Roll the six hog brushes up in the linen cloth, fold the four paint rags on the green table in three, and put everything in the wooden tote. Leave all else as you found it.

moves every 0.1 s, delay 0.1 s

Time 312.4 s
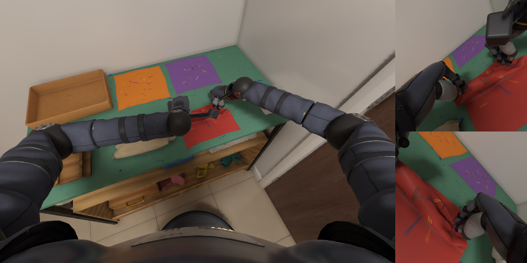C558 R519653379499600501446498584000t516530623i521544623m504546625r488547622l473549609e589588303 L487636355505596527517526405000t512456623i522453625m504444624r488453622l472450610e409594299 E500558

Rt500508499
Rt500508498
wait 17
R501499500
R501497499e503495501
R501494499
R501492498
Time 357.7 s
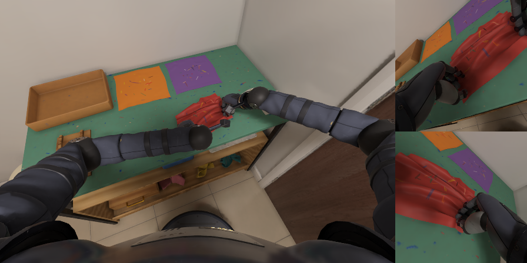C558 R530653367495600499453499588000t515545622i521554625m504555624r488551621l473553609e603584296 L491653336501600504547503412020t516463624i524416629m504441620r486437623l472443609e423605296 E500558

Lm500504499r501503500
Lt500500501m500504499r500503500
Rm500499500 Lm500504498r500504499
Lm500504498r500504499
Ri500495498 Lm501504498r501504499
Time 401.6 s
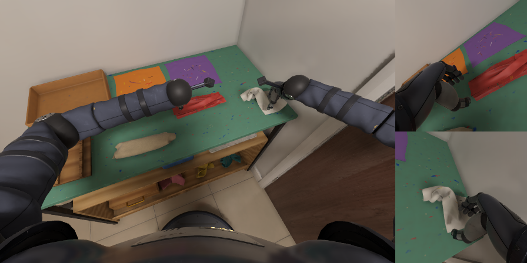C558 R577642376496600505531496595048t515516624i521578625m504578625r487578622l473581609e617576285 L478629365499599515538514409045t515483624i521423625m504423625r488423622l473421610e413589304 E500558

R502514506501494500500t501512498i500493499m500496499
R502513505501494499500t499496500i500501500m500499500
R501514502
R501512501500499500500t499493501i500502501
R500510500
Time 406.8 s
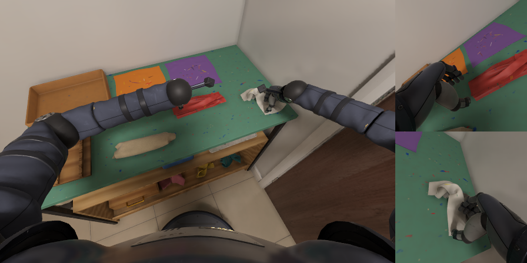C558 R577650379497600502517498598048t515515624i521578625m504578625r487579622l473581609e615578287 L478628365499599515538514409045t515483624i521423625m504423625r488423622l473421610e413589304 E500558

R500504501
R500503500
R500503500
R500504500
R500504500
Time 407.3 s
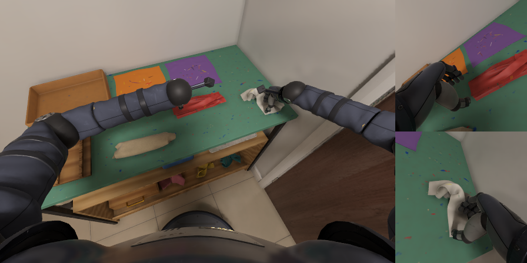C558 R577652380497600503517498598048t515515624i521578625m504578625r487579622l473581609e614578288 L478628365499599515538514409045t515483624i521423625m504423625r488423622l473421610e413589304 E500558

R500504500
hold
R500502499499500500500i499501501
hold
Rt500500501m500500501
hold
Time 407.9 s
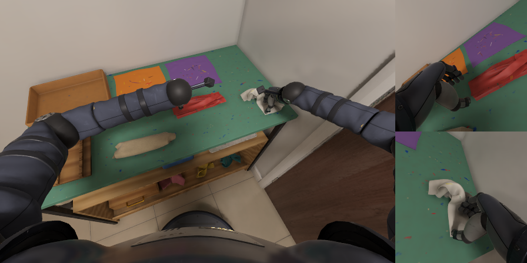C558 R577653380497600502518498598048t515515624i521578626m504578625r487579622l473581609e614579288 L478628365499599515538514409045t515483624i521423625m504423625r488423622l473421610e413589304 E500558

Rt500501501i500498500r500499500
Rt500505500i500494499m500495500r500495500l500495500
R500503498t500506500
R500503497i500494500m500495500r500495500
R500503497t500506499i501496500m500495500r500495500l500495500
R500503497t500506499i501496500m500495500r500495500l500495500
R500503497t500506500i500495500m500495500r500495500l500495500
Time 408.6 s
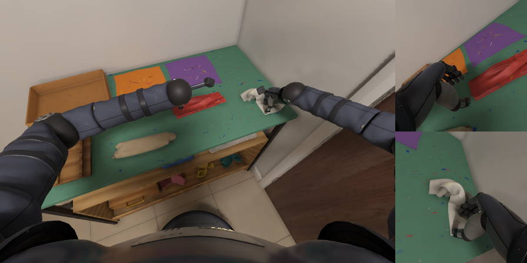C558 R577653379497600502517499598038t515519625i521571625m504574625r488573622l472575609e614579288 L478628365499599515538514409045t515483624i521423625m504423625r488423622l473421610e413589304 E500558

R500503496i500495500m500497500r500495500l500495500
R500503495t500504500i500495500m500499499r500495500l500495500e501497500
R500503495t500505500i500495500r500495500l500495500
R500503496t500505500i500495500r500494500l500495500
R500502497t500504500i500495500r500494500l500495500
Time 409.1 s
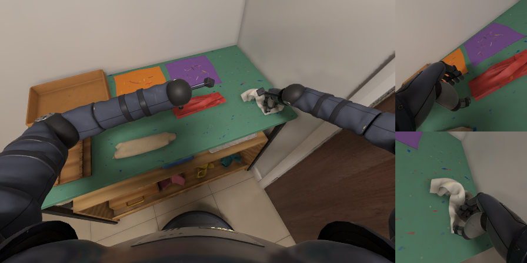C558 R577653378497600502517498598026t515527624i521564625m504572625r487566622l472567609e615578287 L478629365499599515538514409045t515483624i521423625m504423625r488423622l473421610e413589304 E500558

R500502497t500504500i500494500m500501501r500494500l500495500
R500503496t500505500i500494500r500494500l500495500
R499503496i500494500r500494500l500495500
R499503496t500505500i500495499r500494500l500494500
R499503495t500505500i500497499r500494499l500494500
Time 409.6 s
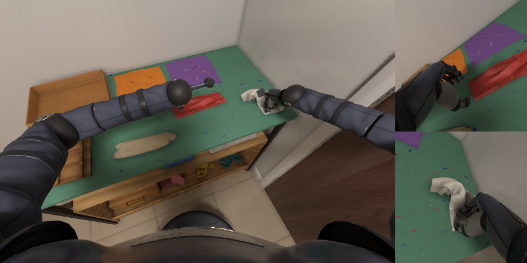C558 R577653376497600502517498598019t515532625i521560627m504573626r487558622l472560609e615578286 L478629365499599515538514409045t515483624i521423625m504423625r488423622l473421610e413589304 E500558

Rt500505500r500494499l501494500
R500503496t500505500r500494500l501494500
R500503496t500505499
Rt500506500l500497500
Rt500506500m500498499
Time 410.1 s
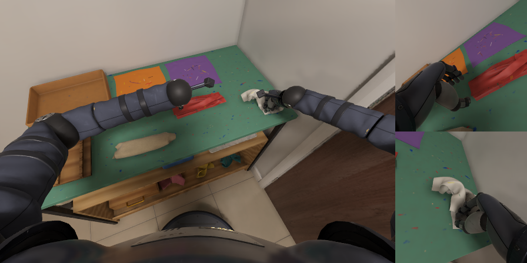C558 R576653375497600503517498598012t515540625i521558626m504575626r487548622l473550610e616578286 L478629365499599515538514409045t515483624i521423625m504423625r488423622l473421610e413589304 E500558

hold
Rt500504499i500497499r500502500l500501500
Rt501512495i499490497m500496499r500512500l500512500
Rt502522488i499484494m500493498
Rt504528484i498480492m500491498r500509500
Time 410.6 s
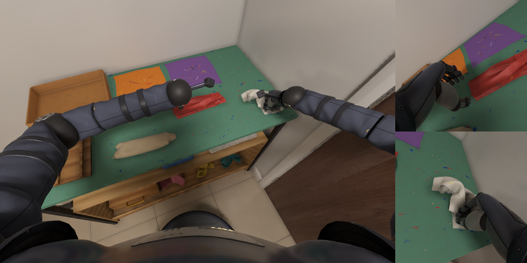C558 R576653375497600502518498598003t515547624i522558626m504573625r487550622l472551610e616578286 L478629365499599515538514409045t515483624i521423625m504423625r488423622l473421610e413589304 E500558

Rt504524486l500503500
hold
Rt503491505i501494500m500498502r500495500l500494500
L500500500
R501501498t504493504i501493499m500498501r500494500l500494500
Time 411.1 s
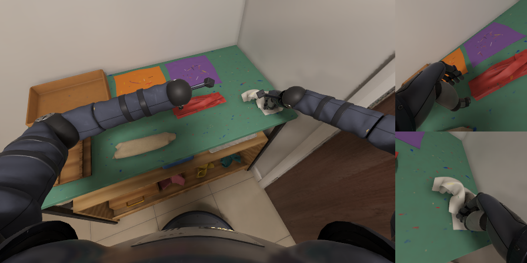C558 R576653375496600502518498598000t511554620i520556626m504566624r487558622l472560610e616578286 L478629365499599515538514409045t515483624i521423625m504423625r488423622l473421610e413589304 E500558

R500501499i500492497m500496500r500494500l501494500
R500500499i500493498m500495500r500494500l500494500
Rr500495500
Rm500495500
Rm500494500
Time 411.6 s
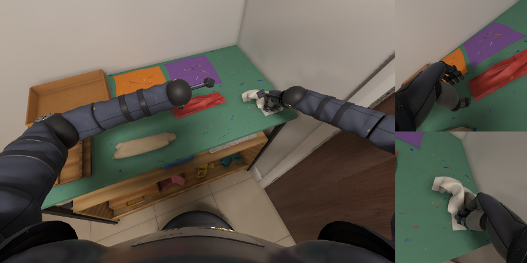C558 R577653374497600502517499598000t512546624i522552626m504562626r487549622l472551610e616578285 L478629365499599515538514409045t515483624i521423625m504423625r488423622l473421610e413589303 E500558

R500500500m500494500
Rm500494499
Rm500493499
Rm500493499
hold
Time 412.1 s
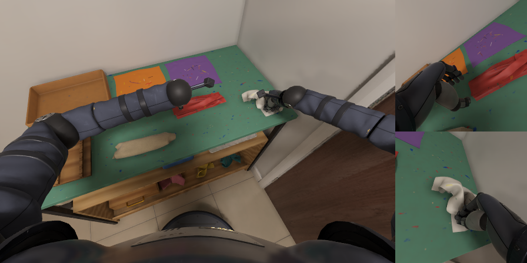C558 R577653375497600502517499598000t512545625i522551626m504556626r487547622l472549610e616578285 L478629365499599515538514409045t515483624i521423625m504423625r488423622l473421610e413589304 E500558

Rm500493499
Rm500492499
Rt504515495i498491496m501494497
Rt505527489i497484493m501491495
Rt507536482i497480490m502489493
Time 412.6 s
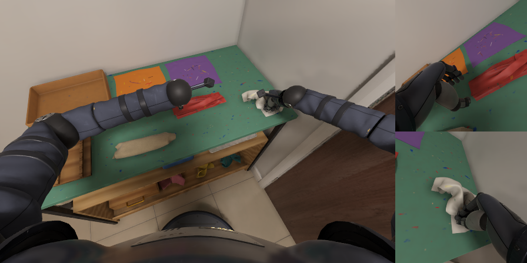C558 R577652375497600502517498598000t512545625i522550626m503552627r487547622l472549610e616578285 L478629365499599515538514409045t515483624i521423625m504423625r488423622l473421610e413589304 E500558

Rt507533483
Ri496483492
hold
hold
Ri497482491
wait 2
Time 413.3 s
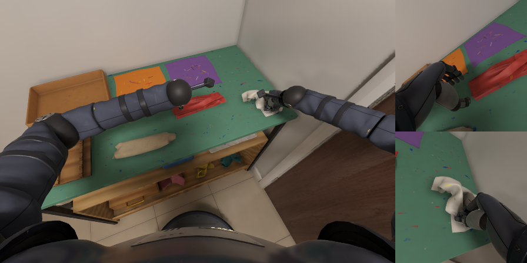C558 R577652375497600502518499598000t513551623i522547625m505554627r487547622l472549610e616578285 L478629365499599515538514409045t515483624i521423625m504423625r488423622l473421610e413589304 E500558

hold
Rt506528485
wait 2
R499500500
R499498500
R499496501
R500495501
R500494500m500487493
R500493499
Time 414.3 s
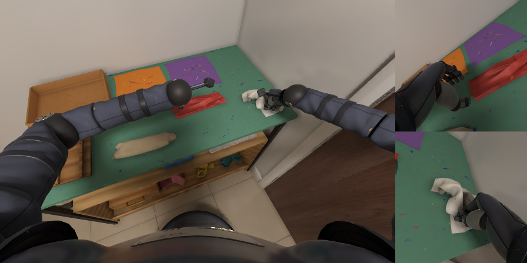C558 R576651374497600502517499598000t513551623i522547625m505554627r487547622l472549610e616577285 L478629365499599515538514409045t515483624i521423625m504423625r488423622l473421610e413589304 E500558

R499492499
R498491500
R497489500
R497487499t502494502i499503501m500496498r500504500l500502500
R497486498t502491501i500504501m499497499l501504500
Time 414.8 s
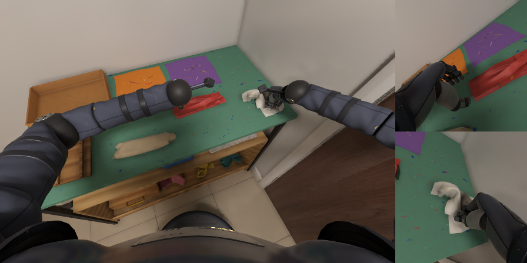C558 R576646374497600502518499598000t512551623i522547625m504554627r487547622l472549610e617576285 L478629365499599515538514409045t515483624i521423625m504423625r488423622l473421610e413589304 E500558

R497487498t501492501
R498492499i501502501m500497499
Rt502498500i501502501
Rt502499500
Ri501502501m500498499
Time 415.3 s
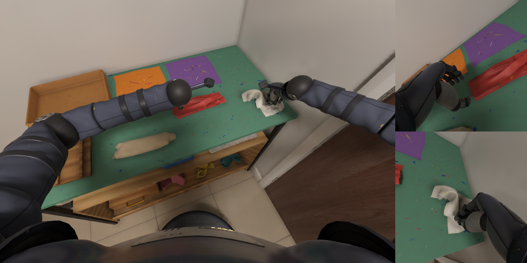C558 R575641374497600502518499598000t512547623i522548625m503553627r487551622l473553610e618574285 L478629365499599515538514409045t515483624i521423625m504423625r488423622l473421610e413589304 E500558

Rt501497500i501503501
hold
Ri501503501
Rt501500500i501502500
Ri501500500
R500500501500499500500t500495501i501505501m499504500r500505501l498505501
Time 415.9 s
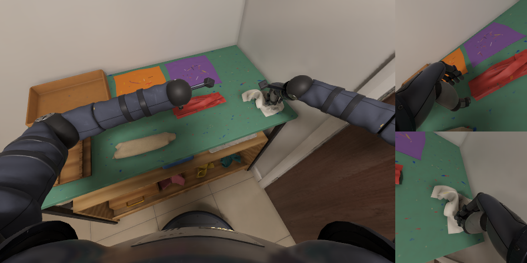C558 R575641374497600502517499598000t512545622i523550626m503552626r487551622l473553610e618574285 L478629365499599515538514409045t515483624i521423625m504423625r488423622l473421610e413589304 E500558

R500500502500498500500t500479503i502519504m498520503r500514501l498515502
R500501503500497500500t500467502i501532503m498527501r499533501l498527501
R501501504501497500500t501466500i500530501m500532500r500528500l501528499
R501502504501496500500t501478499i498523498m502519498r501518499
R501503505500495500500i498512497m502509498r501509498l502510498
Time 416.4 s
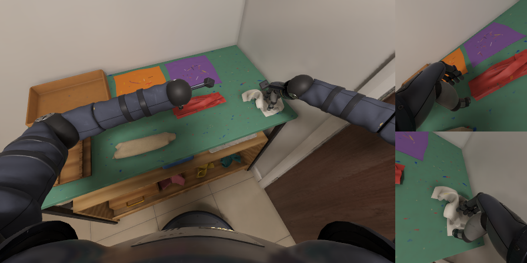C558 R575642375497600502514498599044t512517625i525575630m501578628r487578624l471578611e618574285 L478629365499599515538514409045t515483624i521423625m504423625r488423622l473421610e413589304 E500558

R502504505500495500500t501497500i498507498l501505499
R502504506500495500500m501500499r500503499
R501504505500496500500i499501499
R501504505501496500500
R501506504501496500500t501501500i499500499
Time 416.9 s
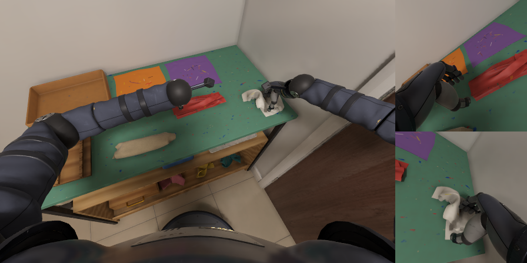C558 R576644378496600502504498600065t514507624i522587626m504587626r488587621l473589609e617574286 L478629365499599515538514409045t515483624i521423625m504423625r488423622l473421610e413589304 E500558

R501507503500497500500
R500507502500497500500m500499500
R500507502
R500506501
R500506500
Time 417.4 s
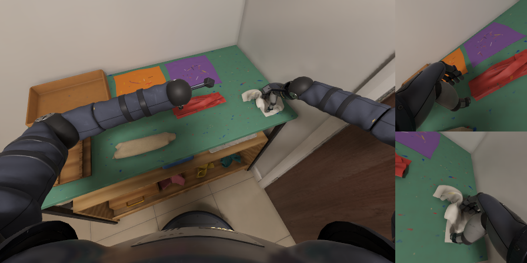C558 R576648380496600502499498600064t515507624i521587625m504586626r488587621l473589609e616575287 L478629365499599515538514409045t515483624i521423625m504423625r488423622l473421610e413589304 E500558

R500506500
R500506500
R500506500
R500505500
R500504500
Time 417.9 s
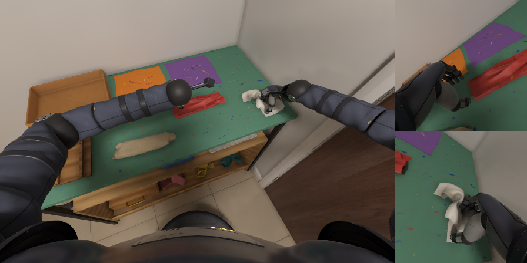C558 R576651380496600502499498600064t515507624i521587625m504586626r488587621l473589609e615577287 L478629365499599515538514409045t515483624i521423625m504423625r488423622l473421610e413589304 E500558

R500504500
R500504500
R500503500
hold
R500502499m501501499
Ri500499500r500501500e500497502
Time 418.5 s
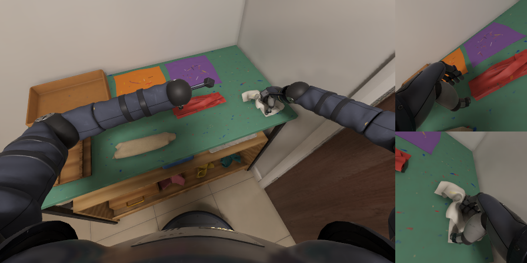C558 R576653380496600503499497600064t515507624i521587625m504586626r488586621l473589609e614578288 L478629365499599515538514409045t515483624i521423625m504423625r488423622l473421610e413589304 E500558

hold
hold
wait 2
R500501499t500506500i500495500m499495500r500495500l500497500
R500501498
R500501497t500506500i500495500r500495500l500497500
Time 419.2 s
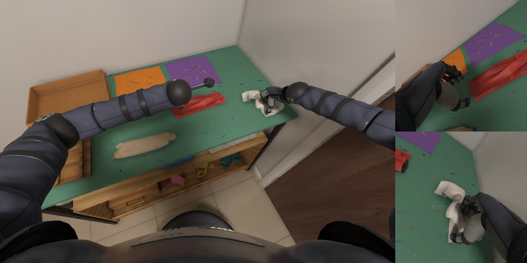C558 R576653380496600503499497600063t515508624i521586625m504586625r488586621l473588609e614577288 L478629365499599515538514409045t515483624i521423625m504423625r488423622l473421610e413589304 E500558

R501500497t500505500i500495500m500496500r500495500l500496500
R501500498t500504500i500495500m500496500r500495500l500496500
R500501498t500504500i500495500m500496500r500495500l500496500
Rt500504500i500495500m500496500r500495500l500497500
R500500498i500495500m500496500r500495500l500496500
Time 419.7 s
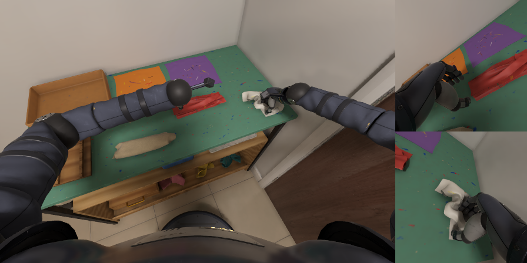C558 R576653379496600502499498600049t515515624i521578625m504579625r488578621l473582609e615577287 L478629365499599515538514409045t515483624i521423625m504423625r488423622l473421610e413589304 E500558

R500500498t500504500i500495500m500496500r500495500
R500500498t500504500i500495500m500496500r500495500l500497500
R500500498t500504500i500495500m500496500r500495500l500496500
R500500498t500504500i500495500m500496500r500495500
R500500498t500504500i500495500m500496501r500495500l500496500
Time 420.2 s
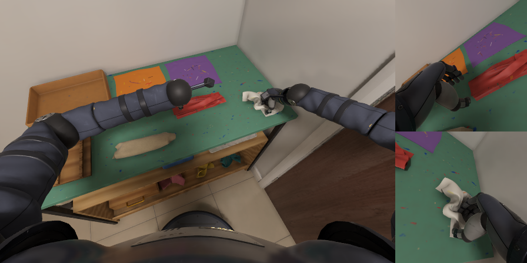C558 R576653377496600502499498600037t515519624i521571625m504573625r488570621l473577609e616577286 L478629365499599515538514409045t515483624i521423625m504423625r488423622l473421610e413589304 E500558

R500501498t500504500i500495500m500496501r500495500l500496500
R500501498t500504500i500495500m500496500r500496500l500496500
R500500498t500504500i500495500m500495500r500495500l500496500
R500501498t500504500i500495500m500494500r500495500l500495500
R500501498t500505500i500495500r500495500l500495500
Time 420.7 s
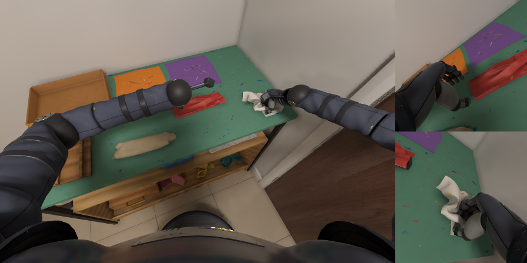C558 R576653376496600502499498600026t515524624i521564625m504566625r488563621l472570609e616577286 L478629365499599515538514409045t515483624i521423625m504423625r488423622l473421610e413589304 E500558

R500500498t500505500i500494500m500495500r500495500l500494500
R500501498t500505500i500494500m500494500r500495500l500494500
R500501498t500505500i500494500r500495500l500494500
Rt500506500i500493500m500494500r500495500l500494500
R500501499t500506500i500493500m500494500r500495500l500494500
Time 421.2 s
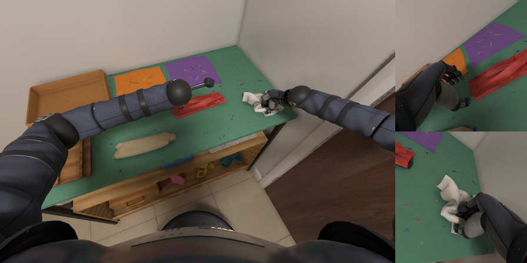C558 R576653375496600502499498600013t515529625i521556626m504558626r488555622l472562610e617577285 L478629365499599515538514409045t515483624i521423625m504423625r488423622l473421610e413589304 E500558

Rt500507500i500492498m500494500r500495500l500494500
Rt500507500i500493498m500494500r500495500l500494500
Rt500509499m500494499r500496500l500494500
Rt501506499i500499500m500498500l501494500
Rt502519494i499492497m501495498
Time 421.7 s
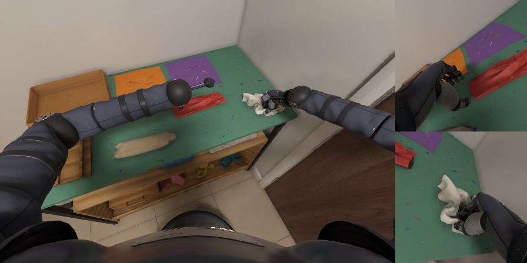C558 R576653375496600502499498600001t514533626i521549625m504550626r488548622l472553610e617577285 L478629365499599515538514409045t515483624i521423625m504423625r488423622l473421610e413589304 E500558

Rt503531488i498486494m501493496
Rt505538482i497481491m501490495
hold
Ri496482491
R500500500t504537482
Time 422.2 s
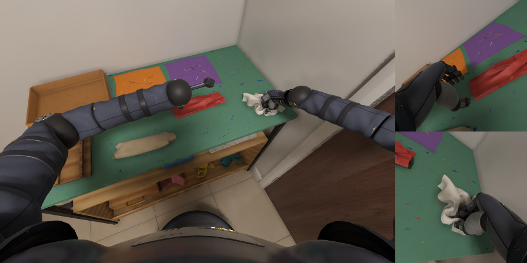C558 R576653375496600502499498600000t515535625i522548625m503548626r488547622l473549610e617577285 L478629365499599515538514409045t515483624i521423625m504423625r488423622l473421610e413589304 E500558

R500499500
R500497501
R500495501
R500494500
R499493499
R499492500
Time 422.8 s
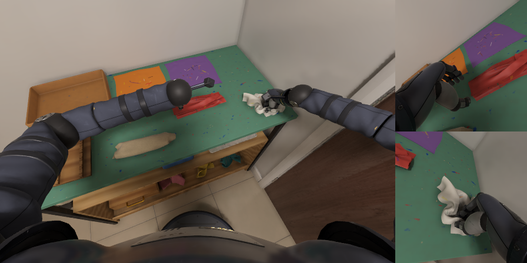C558 R576651375496600502499498600000t514536625i521549625m502548626r488547622l473549610e618576284 L478629365499599515538514409045t515483624i521423625m504423625r488423622l473421610e413589304 E500558

R499491500
R498490499
R497489499
R497487498
R496486498
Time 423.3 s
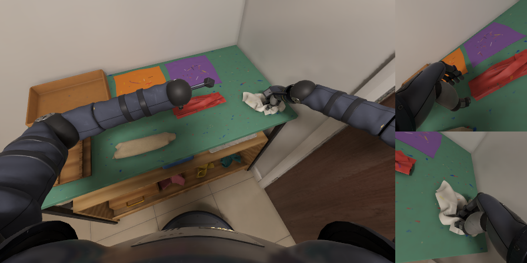C558 R575646375496600502499498600000t514536625i521549625m502548626r488547622l473549610e619574284 L478629365499599515538514409045t515483624i521423625m504423625r488423622l473421610e413589304 E500558

R497489499
hold
hold
hold
hold
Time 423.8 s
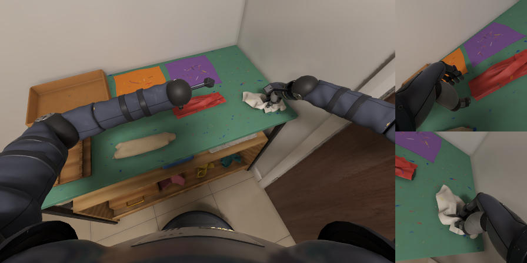C558 R574642374496600502499498600000t514536625i521549625m502548626r488547622l473549610e619573283 L478629365499599515538514409045t515483624i521423625m504423625r488423622l473421610e413589304 E500558

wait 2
R499493500501499500500 L501500499501501499500t500502500i500497500m500497500r500497500l500497500
R499485501502499500500 L501499498502501497500
R498479501504500501500 L502499496503502496500t500502500m500498500
R497476500505499501500 L503499496503503495500
R497474500505499501500e506489496 L503499496503503494500
